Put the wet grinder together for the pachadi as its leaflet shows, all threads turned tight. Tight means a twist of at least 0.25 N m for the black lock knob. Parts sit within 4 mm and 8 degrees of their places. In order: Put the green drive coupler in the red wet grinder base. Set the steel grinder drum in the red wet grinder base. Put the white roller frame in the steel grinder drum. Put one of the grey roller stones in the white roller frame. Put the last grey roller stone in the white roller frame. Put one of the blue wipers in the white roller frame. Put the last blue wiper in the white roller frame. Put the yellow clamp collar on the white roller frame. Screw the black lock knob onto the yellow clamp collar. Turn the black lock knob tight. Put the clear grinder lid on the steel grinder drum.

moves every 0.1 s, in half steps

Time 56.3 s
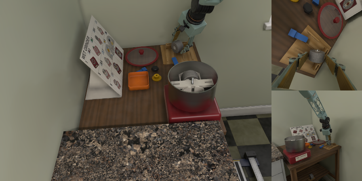C543 R547694547477588541455453576085e597544427

R500500500
hold
hold
hold
hold
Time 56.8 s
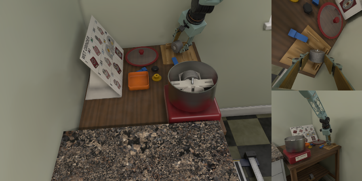C543 R547694547477588541455453576071e597544427

R500476500
R500446498
R501410492
R501394482
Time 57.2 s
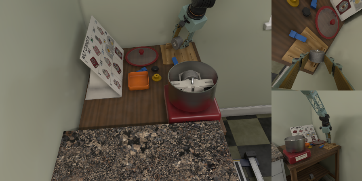C543 R547684547477588541456452576071e598536425

R498398462498498498500
R498408444498494498500
R496430430495484493500
R496448422490474487500
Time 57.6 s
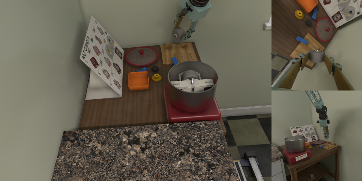C543 R547665535476589540450454573071e599516416

R495458412488472486500
R495458402490474489500
R494454394492474489500
R496456391490474489500
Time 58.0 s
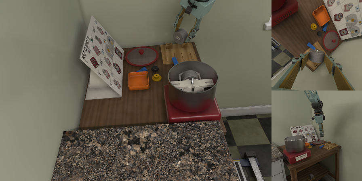C543 R546657515477592531433462564071e599501406

R494458394488474488500
R494458394488474488500
R496458393488474488500
R496458393490476487500
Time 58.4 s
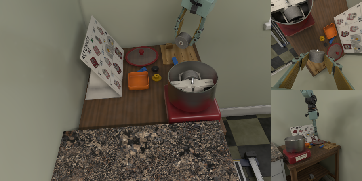C543 R546648492480595523419471551071e598487394

R496456393490476487500
R496456391490474487500
R496458391488474488500
R494458394488476490500
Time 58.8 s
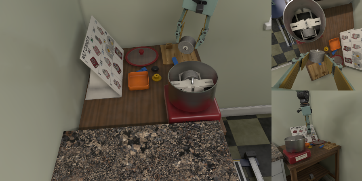C543 R545639469485598516409480537071e598475380

R494458394488476488500
R496456393490474487500
R494458394490474489500
R496458395490474487500
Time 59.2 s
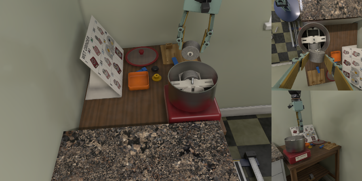C543 R545630447491599509403489520071e597465366

R495464402488474488500
R497474410488472486500
R496502418490478489500
R497532424493486493500
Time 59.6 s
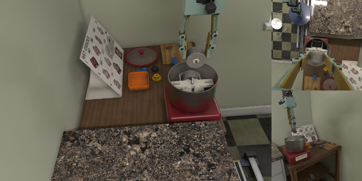C543 R544626427499600503400499502071e595459356

R498564448
R500578474
R499574492496498501500
R500556498
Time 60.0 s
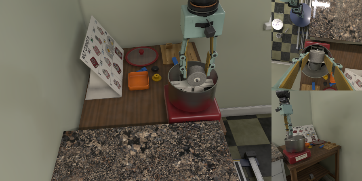C543 R544642420500600501400500499070e589465360

R502544500
R500538500
R500524500
hold
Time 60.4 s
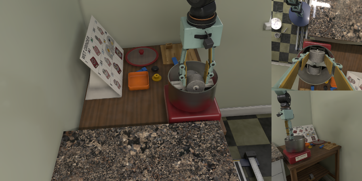C543 R544650420500600501400500498070e585469365

hold
hold
R500506500
R500514500
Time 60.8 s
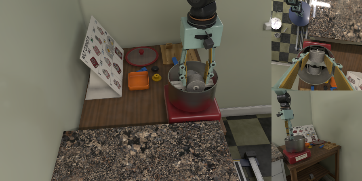C543 R544651420500600501400500498070e585469365

R500524500
R500528498
R500530498
R500530500
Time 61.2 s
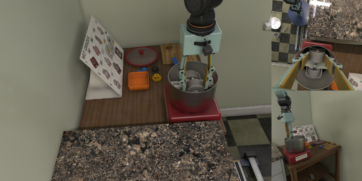C543 R544657419500600501400500498070e583473368

R500526500
R500524500
R500518500
R500514500
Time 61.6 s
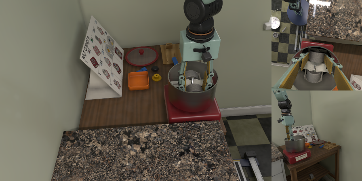C543 R544663420500600501400500499070e580477371

R500512500
R500510500
hold
hold
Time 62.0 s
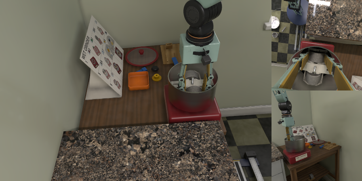C543 R544666420500600501400500498070e579478373

R500498500
hold
hold
hold
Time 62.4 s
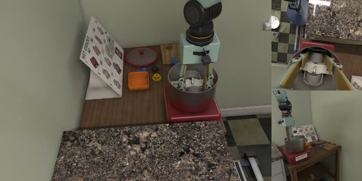C543 R544666420500600501400500498070e579478373

R500500500500500500510
R500500500500500500507
hold
hold
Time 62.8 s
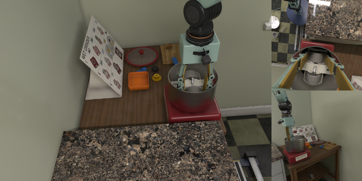C543 R544666420500600501400500498078e579478373

R502480500
R502446500
R500414502
R499398508
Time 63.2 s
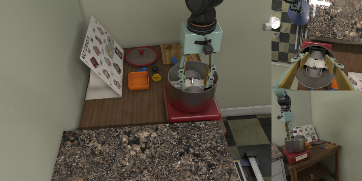C543 R544652420500600501400500498078e584472367

R499406531502500498466
R499428563504498497500
R496466592508494499500
R496500608510492499500
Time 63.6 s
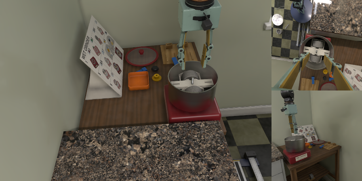C543 R543639435500600505400500496060e589467364

R495522612514494500500
R495530612514494502500
R496530610516494502500
R497528612516494500500
